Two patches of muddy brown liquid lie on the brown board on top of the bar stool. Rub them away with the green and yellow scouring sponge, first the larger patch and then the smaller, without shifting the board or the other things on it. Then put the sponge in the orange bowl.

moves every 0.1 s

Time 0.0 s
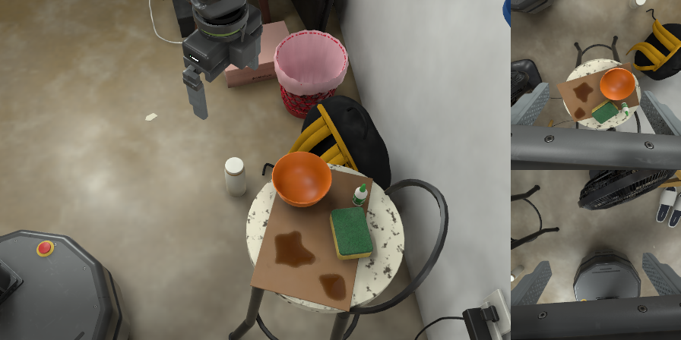C560 R462666243500600500438500422110e395638258 L490653372500600500562500578110e448578429

R498499500 L497498502
L500501500499505498500
L504506497497512495500
L509512493496519492500
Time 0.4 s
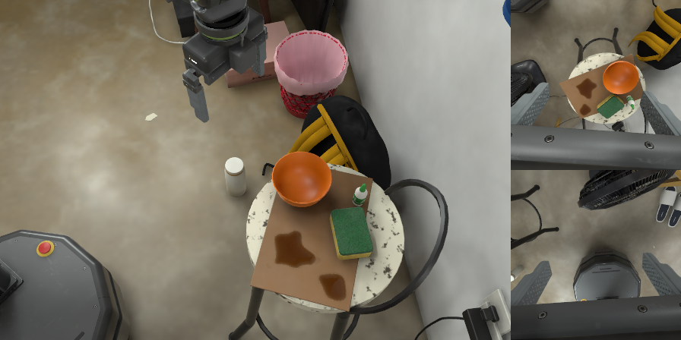C560 R462666243500600500438500422110e395638258 L492655370504600497572499570110e447580429

L513516491496525490500
L516519489496528488500
L517520488497528486500
L518520488499527485500
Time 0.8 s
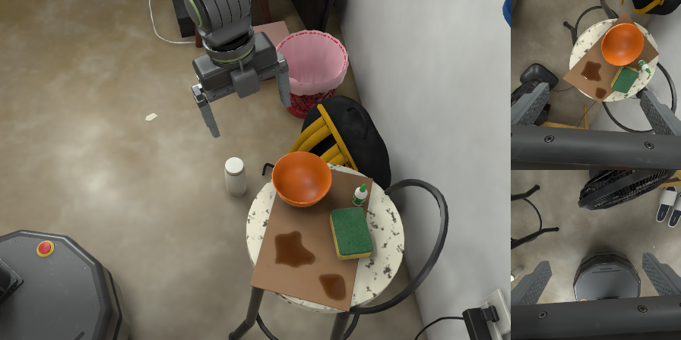C560 R462666243500600500438500422110e395638258 L499663366517598488591489539110e446599431

L518520488501527484500
L518521487503527484500
L519521487505526483500
L520522487507525483500
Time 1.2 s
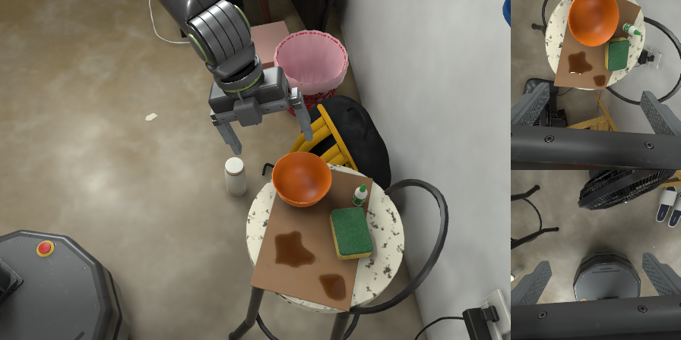C560 R462666243500600500438500422110e395638258 L509674359536591480592462493110e443621428

L520523487509524483500
L520523488511523483500
L520523488513522484500
L520523488516521485500
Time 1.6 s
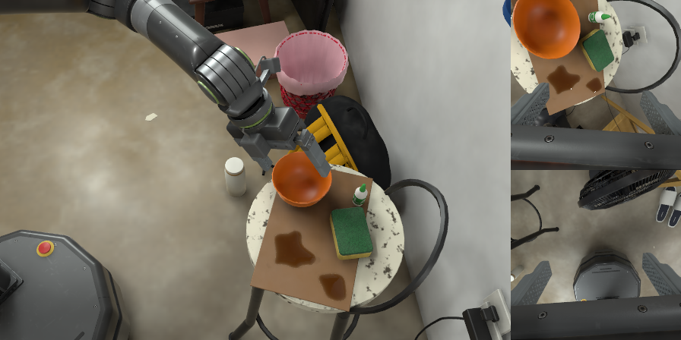C560 R462666243500600500438500422110e395638258 L519685353550584480572447455110e440641418

L520523489518521485500
L519523490520520487500
L519522490522518489500
L518522490524518491500
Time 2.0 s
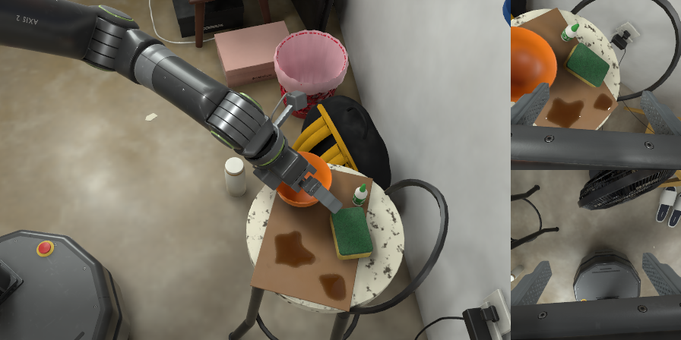C560 R462666243500600500438500422110e395638258 L528696349561579489543456421110e438656403

L517521491525518492500
L516519492525516494500
L514517493524514497500
L511515495521512499500
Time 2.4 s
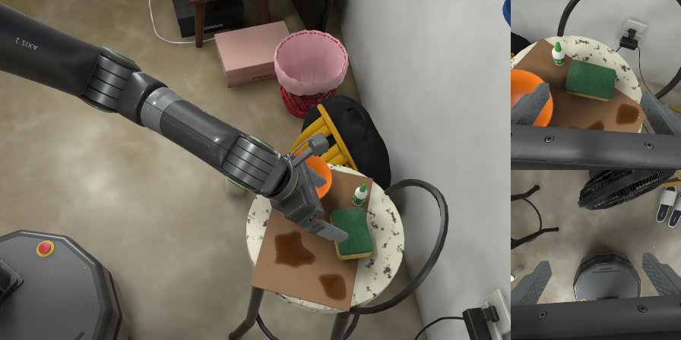C560 R462666243500600500438500422110e395638258 L535705345565576503519487403110e438663387

L508511496517510499500
L505506498510506500500
R498499500 L501501500504502500500
hold
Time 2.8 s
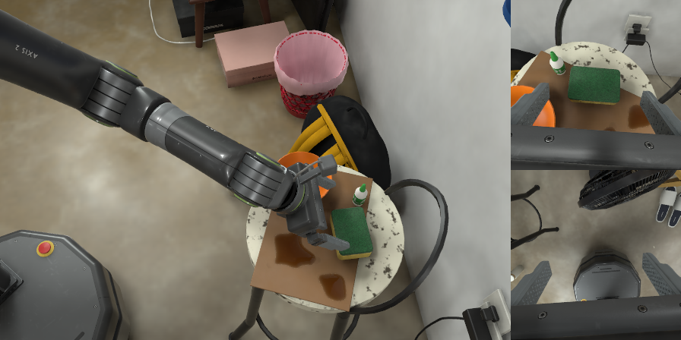C560 R462666243500600500438500422110e395638258 L537708344565575508511500401110e440665380

hold
hold
hold
hold
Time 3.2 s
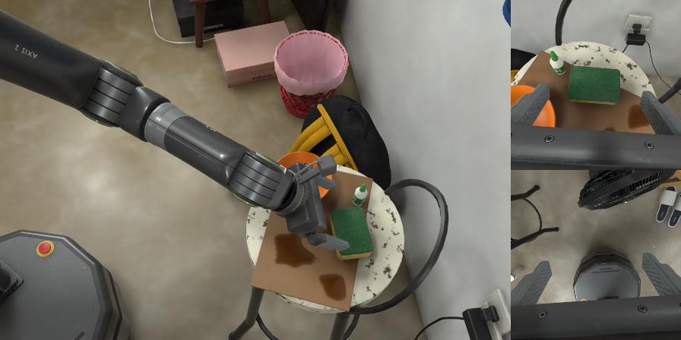C560 R462666243500600500438500422110e395638258 L537708344565575508511500401110e439665380

L498497500
hold
hold
L501501500
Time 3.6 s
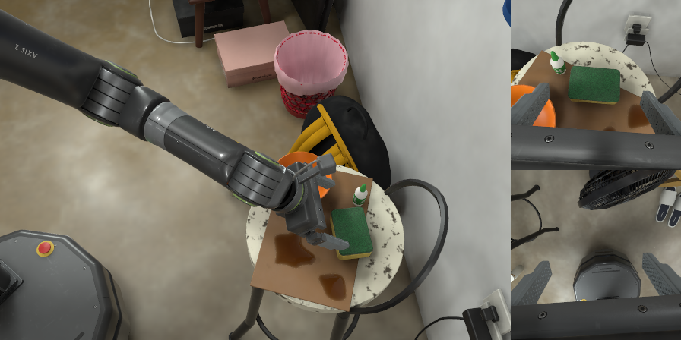C560 R462666243500600500438500422110e395638258 L537707344565575508512500401110e439665381

L509514500
L517528501
L519536501
L517535501
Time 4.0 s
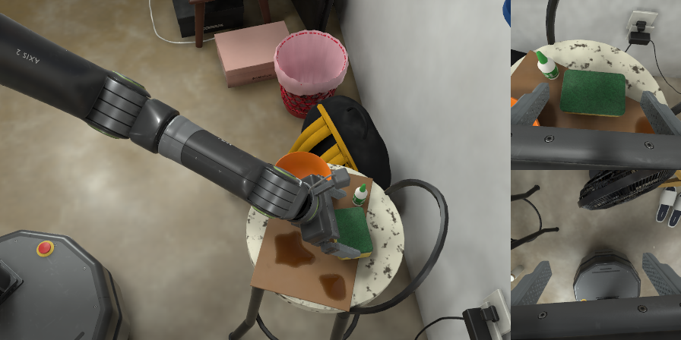C560 R462666243500600500438500422110e395638258 L545720344565575508512500401110e443663374

L511527501
L506518501
L503511501
L501506501
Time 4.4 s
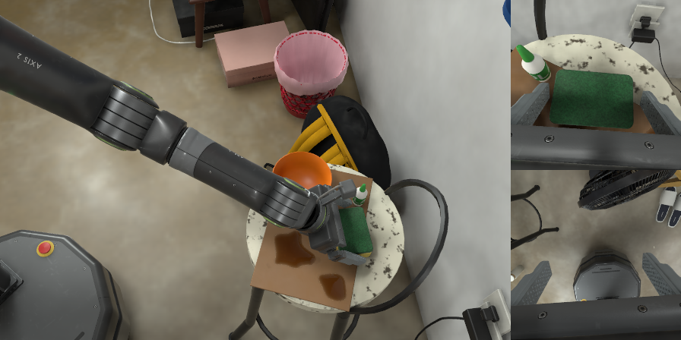C560 R462666243500600500438500422110e395638258 L548729345565575508511500401110e448661367

hold
hold
L499498499500500500460
hold
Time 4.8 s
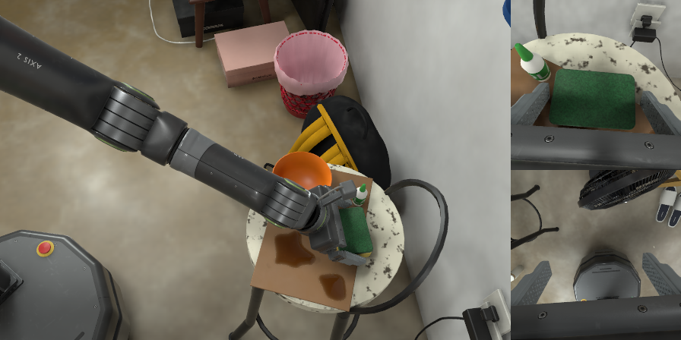C560 R462666243500600500438500422110e395638258 L548729345565575508512500401110e448661366

hold
hold
hold
hold
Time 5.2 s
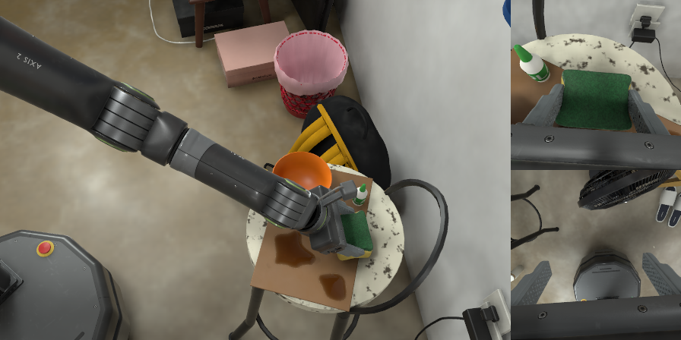C560 R462666243500600500438500422110e395638258 L548729345565575508511500401072e448661366

L498499501
hold
hold
hold
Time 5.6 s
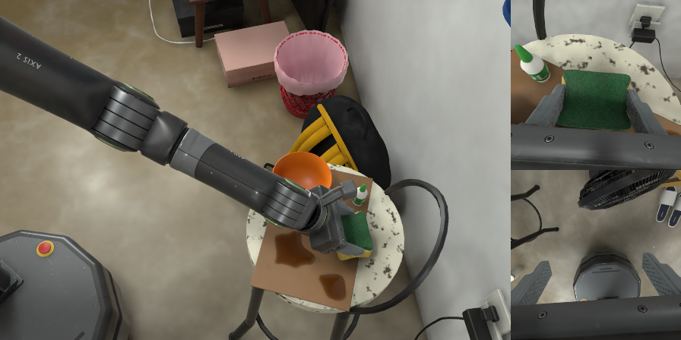C560 R462666243500600500438500422110e395638258 L548729345565575508511500401071e448661366

L496492500
L495483500
L493474501500502500500
L491469501500503500500
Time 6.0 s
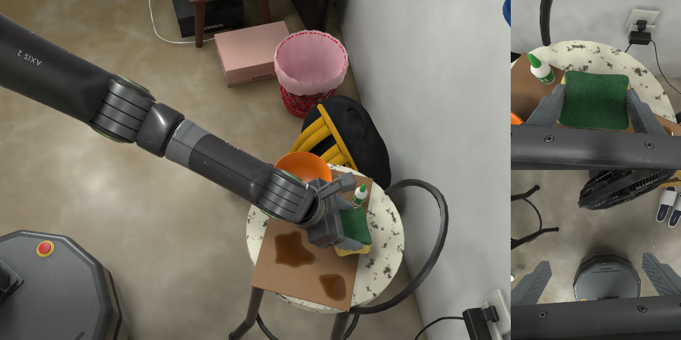C560 R462666243500600500438500422110e395638258 L547722345565575507510500401071e446662371

L482470500500504500500
L472474499500505500500
L465484500500505500500
L460495500500505500500
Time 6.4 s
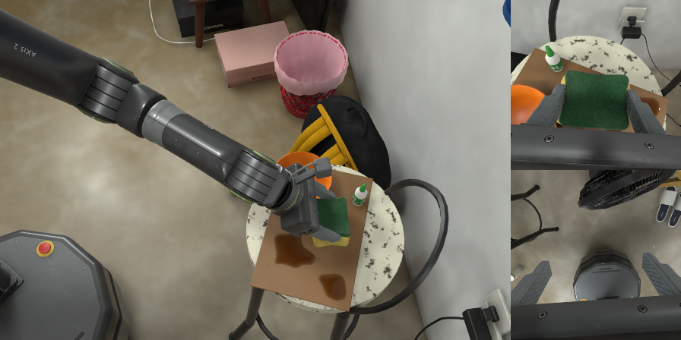C560 R462666243500600500438500422110e395638258 L534712345566575502502500400071e437665383

L459504499500505500500
L462510499500505500500
L471517499500504500500
L481522499500503500500
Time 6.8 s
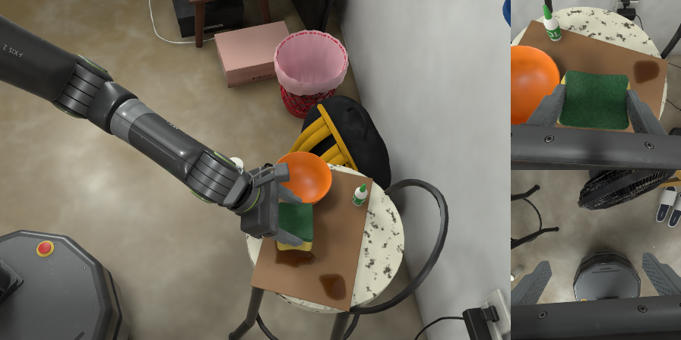C560 R462666243500600500438500422110e395638258 L519718345566575498496500400071e424670389

L489521500500502500500
L493516500
L496508500
hold
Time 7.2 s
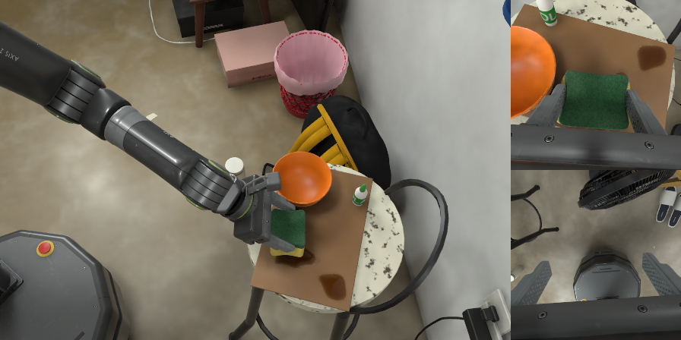C560 R462666243500600500438500422110e395638258 L517724344566575497494500400071e421672388

hold
hold
L499504500
L499508500
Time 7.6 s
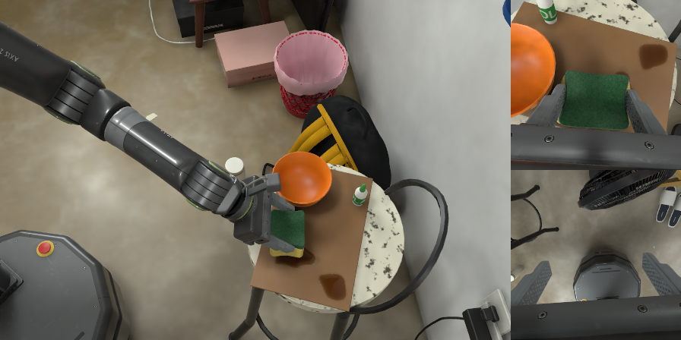C560 R462666243500600500438500422110e395638258 L517725345565576497495500400071e421672387

L499507500
L499505499
L498502495
L498500490
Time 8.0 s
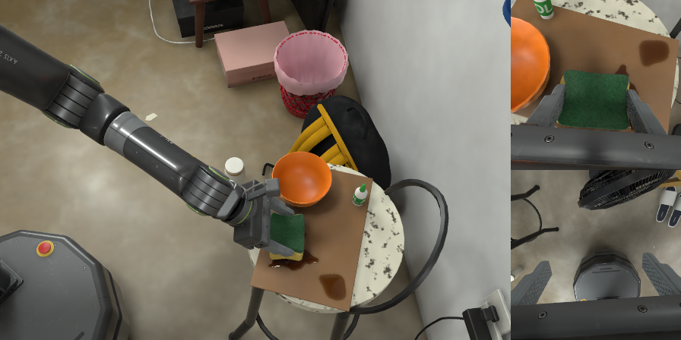C560 R462666243500600500438500422110e395638258 L517727344566575497495500400071e420673386

L498499486
L498499484
L499499483
L498499483
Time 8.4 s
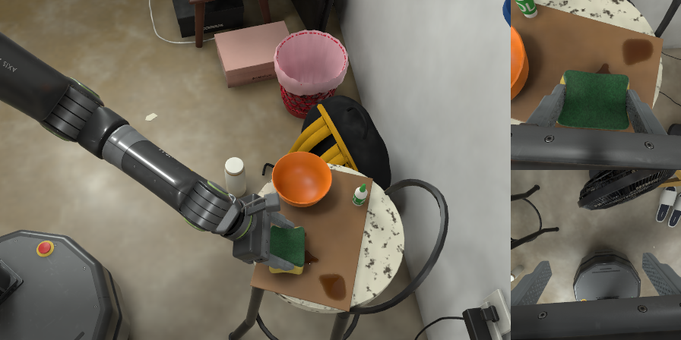C560 R462666243500600500438500422110e395638258 L516727336566575497495500400071e420674380

L498499485
L500499487
L507499492
L513499499
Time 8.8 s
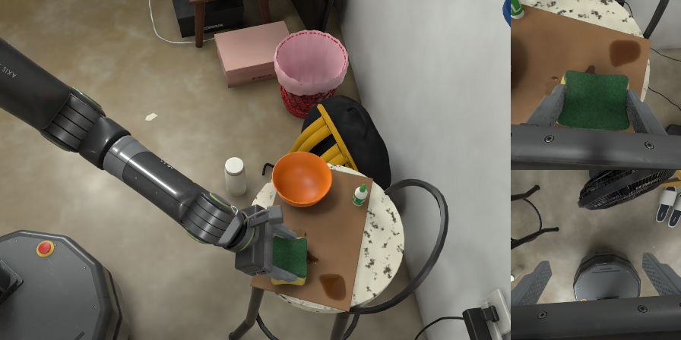C560 R462666243500600500438500422110e395638258 L518727331566575497495500400071e422675375

L510499506
L503499513
L500499518
L500499521
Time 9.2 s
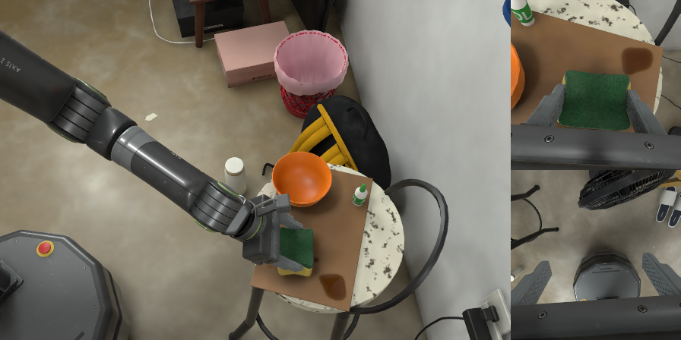C560 R462666243500600500438500422110e395638258 L521727338566575497494500400071e424673378

L500499519
L501499515
L507499507
L513499500
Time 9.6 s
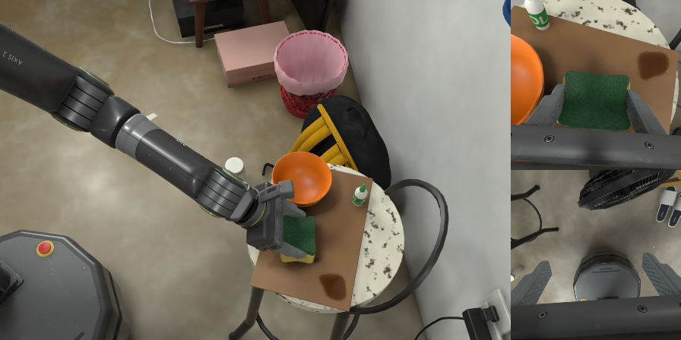C560 R462666243500600500438500422110e395638258 L523727343566575497495500400071e425672383

L510499492
L502499486
L498499482
L498499481
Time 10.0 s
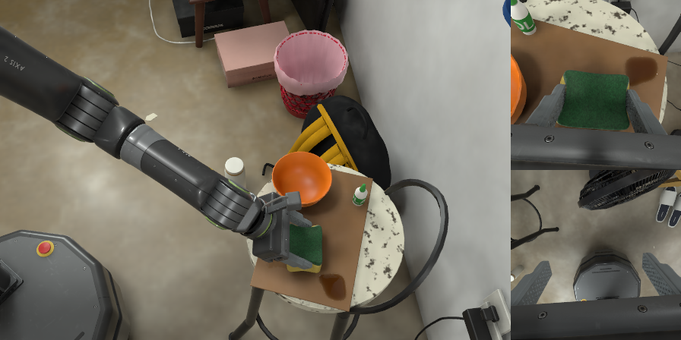C560 R462666243500600500438500422110e395638258 L525728336566575497495500400071e428672378

L498499482
L498499485
L498499491
hold
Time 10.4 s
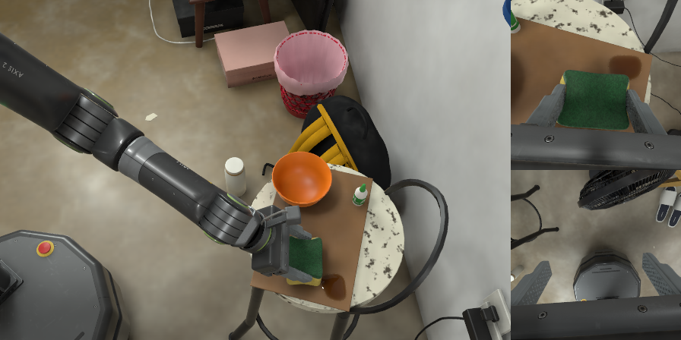C560 R462666243500600500438500422110e395638258 L524727331566575497495501400071e428672373

hold
L502495498499502500500
L507491496500503500500
L512489493500505499500
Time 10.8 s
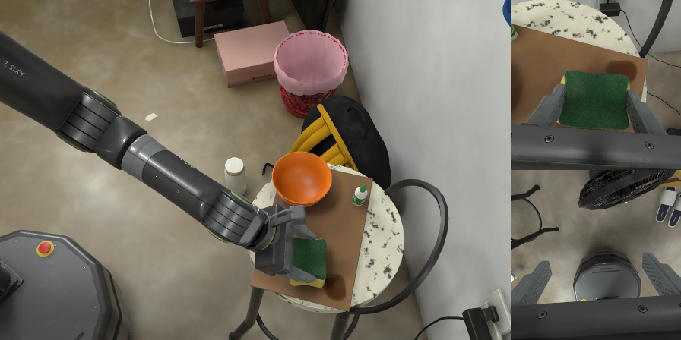C560 R462666243500600500438500422110e395638258 L527725330565575494491500400071e429672373

L516491491500507500500
L518495490500508500500
L517500490500508500500
L513504492500506500500
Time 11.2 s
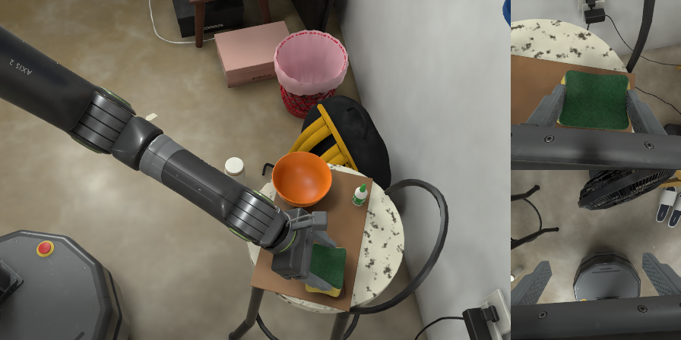C560 R462666243500600500438500422110e395638258 L535725326564575487480500402071e437668370

L509505494500504499500
L504505497
L499504498500501500500
L496502492
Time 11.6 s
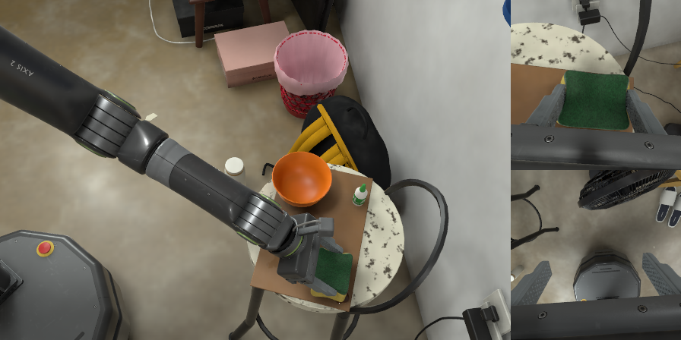C560 R462666243500600500438500422110e395638258 L537727324564575485477500403071e439667367

L495500485
L495499481
L495499483
L500499497
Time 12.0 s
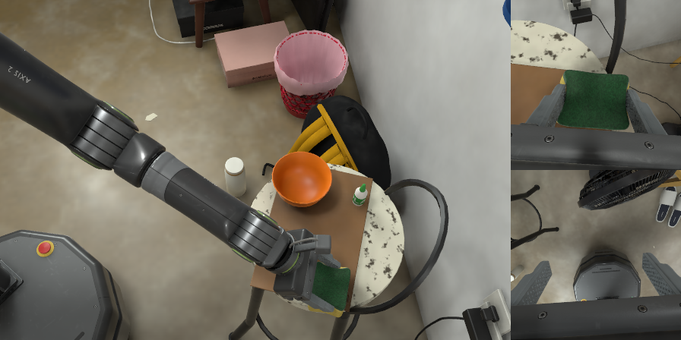C560 R462666243500600500438500422110e395638258 L535728317564575485477500403071e438668362

L505498511
L508498518
L507499518
L504499510
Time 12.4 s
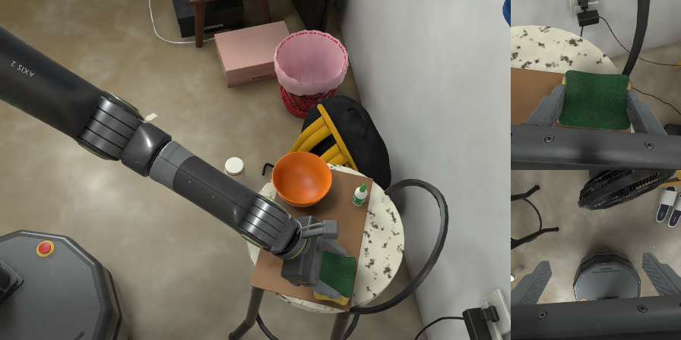C560 R462666243500600500438500422110e395638258 L539727324564575485477500403071e441666365

L500499503
hold
hold
L498490502
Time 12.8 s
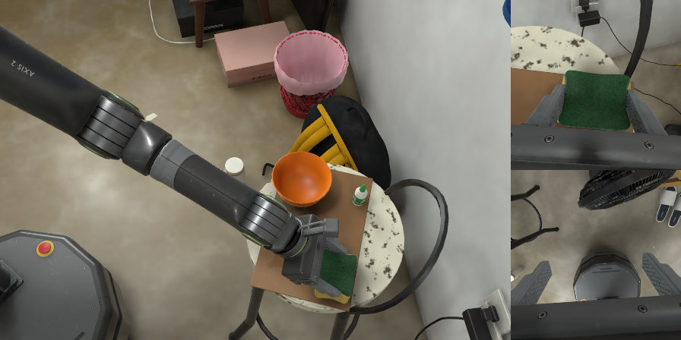C560 R462666243500600500438500422110e395638258 L539727324564575485477500403071e441666366

L498480504
L498470506500499500500
L496465509500498500500
L492468520500497500500
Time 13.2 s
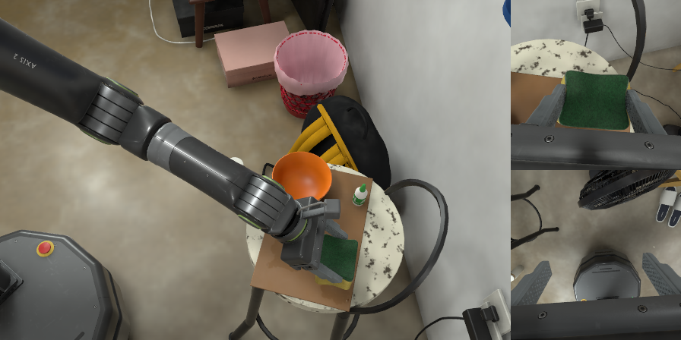C560 R462666243500600500438500422110e395638258 L537714328564575486479500402071e440666373

L490475532500497500500
L487486540500497500500
L486495544500497500500
L486499546500497500500
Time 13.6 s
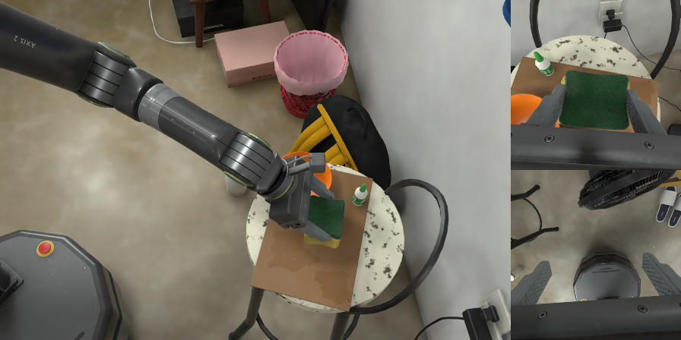C560 R462666243500600500438500422110e395638258 L532709346565576489484500401071e436664390

L485499546500497499500
L485498546500497499500
L486498544500497500500
L488499536
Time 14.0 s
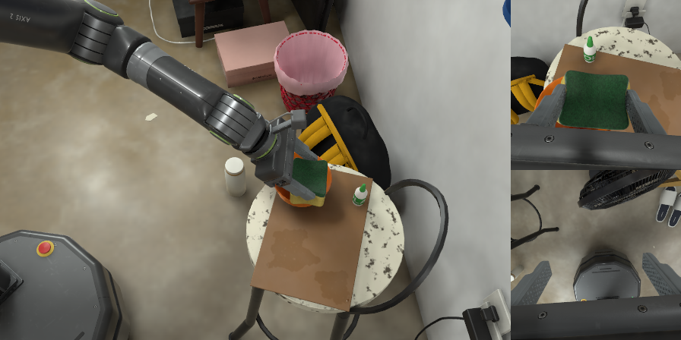C560 R462666243500600500438500422110e395638258 L526709366565575492488500401071e430658408

L491499526500499500500
L495499514
hold
hold
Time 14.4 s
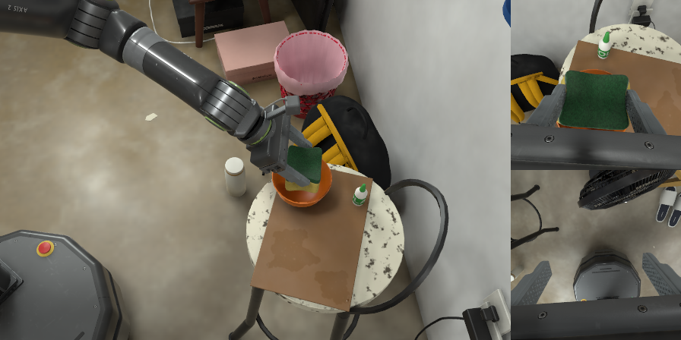C560 R462666243500600500438500422110e395638258 L525709371565575492489500401071e428654414

hold
L501500490
L505502479
L509504468500502500500
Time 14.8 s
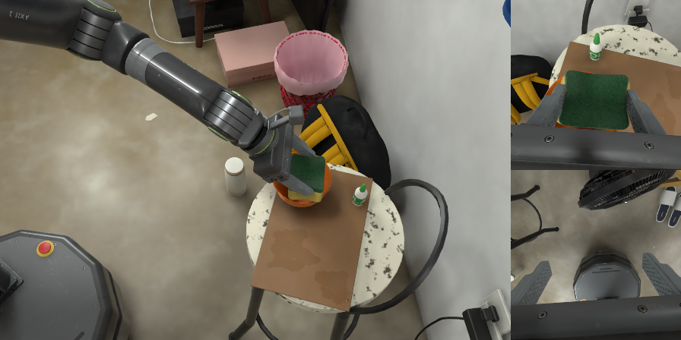C560 R462666243500600500438500422110e395638258 L527710365565575492488500401071e429657410

L511505460500504500500
L512505457500504500500
L512505457500504499500
L512505457500504499500
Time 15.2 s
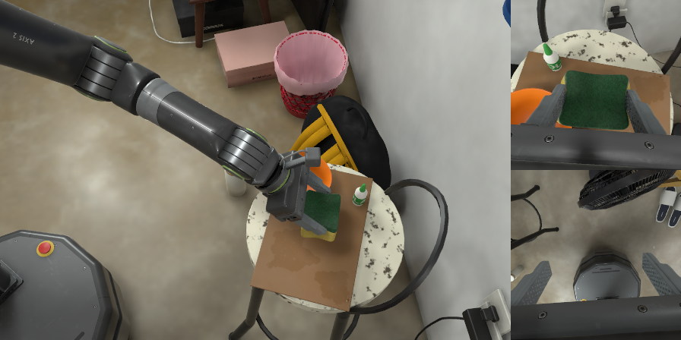C560 R462666243500600500438500422110e395638258 L532713348565575489483500402071e434664393

L511505458500504500500
L511505458500504500500
L511507459500504500500
L510512465500504500500
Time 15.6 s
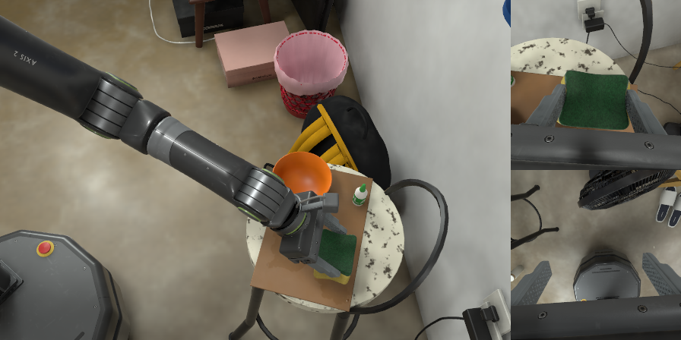C560 R462666243500600500438500422110e395638258 L538717327564575484476500403071e440666375

L507517472500503500500
L504519481
L501517489500501499500
L499512495
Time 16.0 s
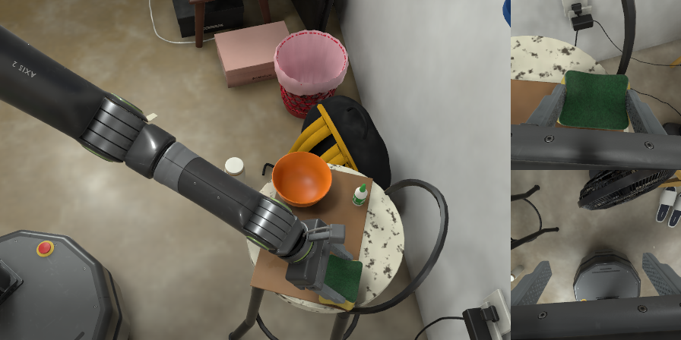C560 R462666243500600500438500422110e395638258 L540726320564575483473501404071e443665364

L498507497
L497502494
L496500490
L496499489
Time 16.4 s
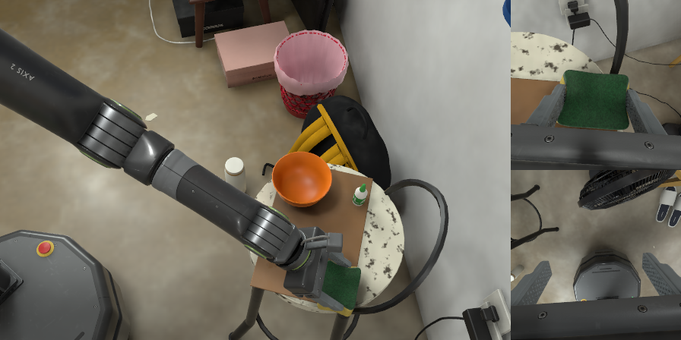C560 R462666243500600500438500422110e395638258 L540727317564575483473501404071e443665361

L496499490
L498499498
L500499506
L501499510
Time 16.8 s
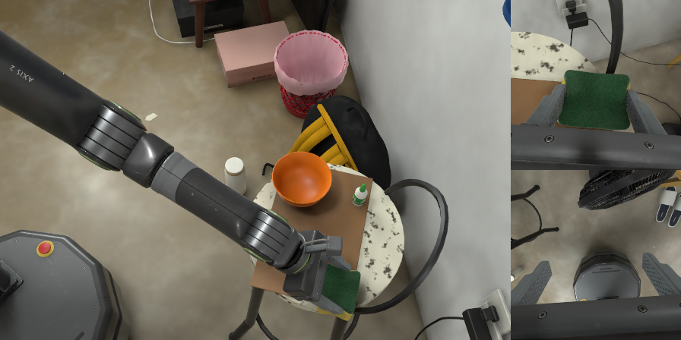C560 R462666243500600500438500422110e395638258 L540727317564575483473500404071e442665360

L501499511
L501499507
hold
L499498500500500500500
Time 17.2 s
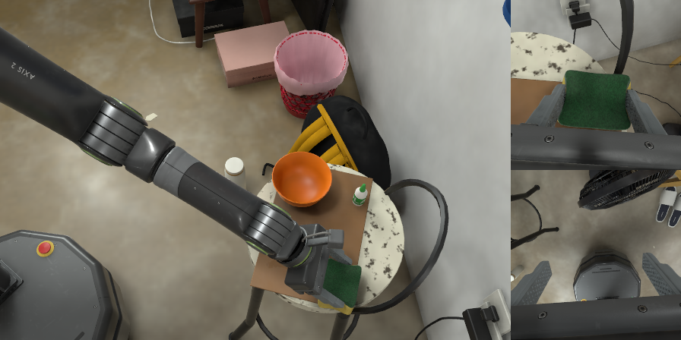C560 R462666243500600500438500422110e395638258 L540727319564575482473500404071e443665362

hold
L499497501
L498489502
L497479504
